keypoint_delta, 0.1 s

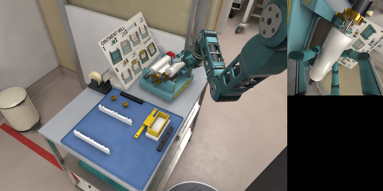R 161 651 865, -60 62 51, -48 -79 38, 45, tips 0 -48 152, 19 11 148, -20 11 148. Base. Camera 825, 0 72 70, 100 0 0

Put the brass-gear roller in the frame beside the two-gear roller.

R501500499493488506507512494t500539486i497482495m502483495 B500500500
